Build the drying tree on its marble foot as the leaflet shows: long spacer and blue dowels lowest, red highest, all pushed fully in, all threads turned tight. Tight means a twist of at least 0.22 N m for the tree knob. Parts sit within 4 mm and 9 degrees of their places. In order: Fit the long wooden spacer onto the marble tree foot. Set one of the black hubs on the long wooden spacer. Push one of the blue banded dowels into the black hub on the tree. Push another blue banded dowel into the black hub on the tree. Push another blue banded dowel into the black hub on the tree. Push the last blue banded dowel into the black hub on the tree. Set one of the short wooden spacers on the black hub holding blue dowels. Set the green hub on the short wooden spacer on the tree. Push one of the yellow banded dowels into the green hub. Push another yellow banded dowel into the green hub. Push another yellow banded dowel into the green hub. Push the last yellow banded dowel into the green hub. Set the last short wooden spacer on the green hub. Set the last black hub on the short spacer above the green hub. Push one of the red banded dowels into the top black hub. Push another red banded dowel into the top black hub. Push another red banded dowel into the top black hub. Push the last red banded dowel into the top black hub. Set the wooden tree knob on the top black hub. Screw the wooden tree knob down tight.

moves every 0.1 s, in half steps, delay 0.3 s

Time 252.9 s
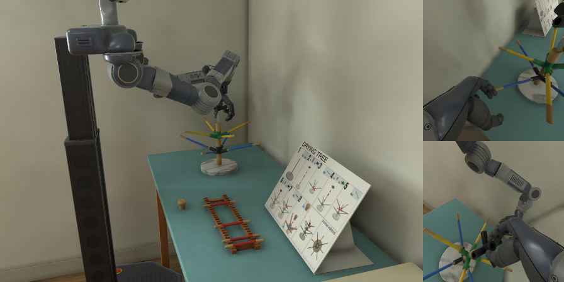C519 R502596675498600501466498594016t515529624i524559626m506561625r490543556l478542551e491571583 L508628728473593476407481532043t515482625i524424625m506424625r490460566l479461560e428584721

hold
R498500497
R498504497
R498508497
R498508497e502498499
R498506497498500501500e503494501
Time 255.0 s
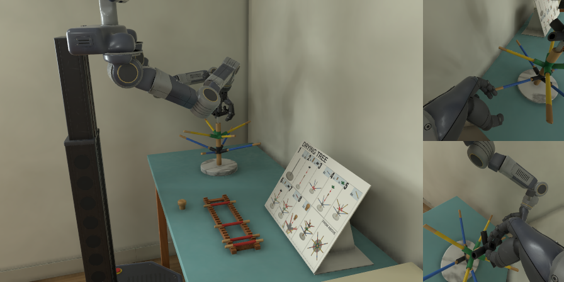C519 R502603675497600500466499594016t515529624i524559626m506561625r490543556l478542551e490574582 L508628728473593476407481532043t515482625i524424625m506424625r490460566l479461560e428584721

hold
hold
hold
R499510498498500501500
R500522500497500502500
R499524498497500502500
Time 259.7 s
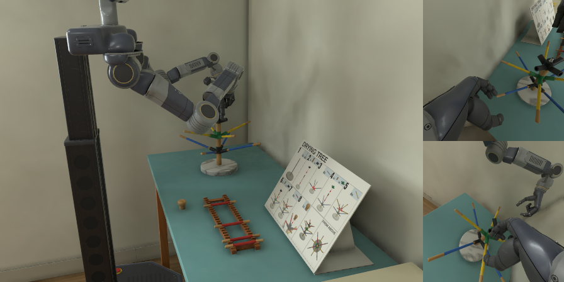C519 R504605651497600500468499595041t515519625i524575626m506575626r490540566l479539559e488584563 L508609728473593476407481532043t515482625i524424625m506424625r490460566l479461560e429578724

R503532397503502501500
R503532397e450528441
R503534397503500501500
R504534399503502501500
R503536400
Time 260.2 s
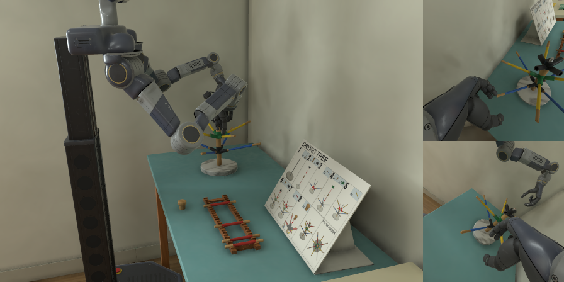C519 R506614621497600504470495595041t515519625i524575626m506575626r490540566l479539559e476596544 L508609728473593476407481532043t515482625i524424625m506424625r490460566l479461560e429578724

R504538402502502499500
R504540402
R504542402501500502500
R505542404501500502500e468504475
R507544404503500501500e473500474
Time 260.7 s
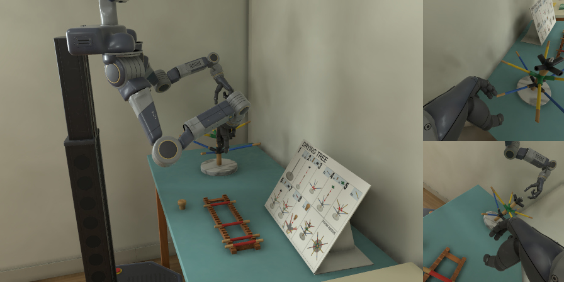C519 R508624594498600507472493596041t515519625i524575626m506575626r490540566l479539559e460603533 L508609728473593476407481532043t515482625i524424625m506424625r490460566l479461560e429578724

R508546406e478498479
R508548409502502499500e484496482
R508550409
R508552409500500500500
R509554410501500502500
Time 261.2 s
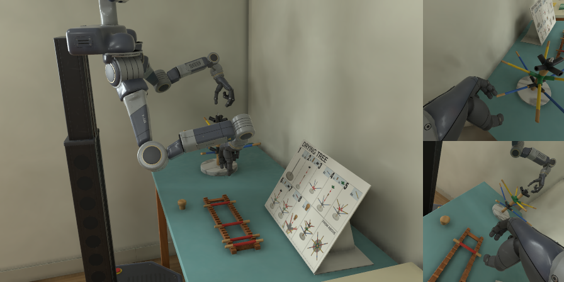C519 R510636569497600510472490596041t515519625i524575626m506575626r490540566l479539559e450605527 L508609728473593476407481532043t515482625i524424625m506424625r490460566l479461560e429578724

R509556415
R509556422502500499500
R505556443
R504556467
R501540486
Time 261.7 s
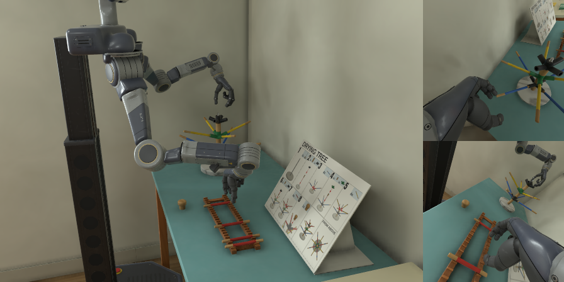C519 R513651545496599511473488596041t515519625i524575626m506575626r490540566l479539559e450602522 L508609728473593476407481532043t515482625i524424625m506424625r490460566l479461560e429578724

R498516497
R497502499
hold
hold
hold
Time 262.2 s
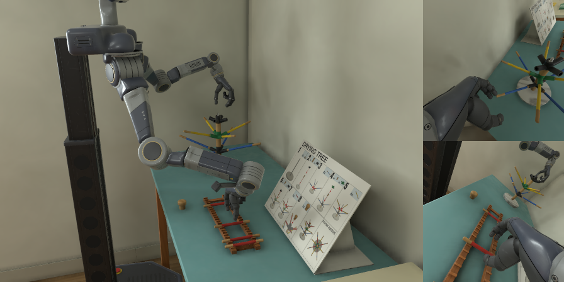C519 R513661538497599512473488595041t515519625i524575626m506575626r490540566l479539559e453600521 L508609728473593476407481532043t515482625i524424625m506424625r490460566l479461560e429578724

hold
R499500503
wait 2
R498498501t500502500i500497500m500499500
Rt500510500i500493500m500490500
Rt500511500i500493500m500489500
Rt500506499i500492499m500494499
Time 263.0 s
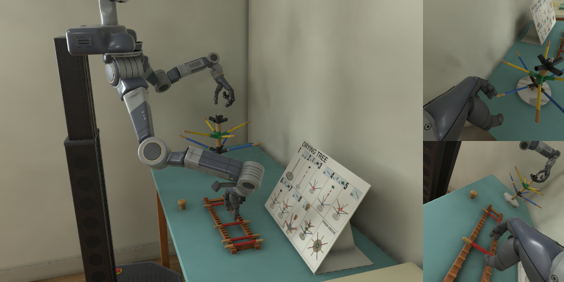C519 R514662539497599512473488596041t515519625i524575626m506575626r490540566l479539559e453600521 L508609728473593476407481532043t515482625i524424625m506424625r490460566l479461560e429578724

Ri500496499
Rt500505499i499495499m500498499r500500499l500500499
Rt500502500i500498500m500498500r500500501l500500501
Ri500499500m500499500r500501500l500500501
Rt500505498i500497499m500497499r500501498l500500499
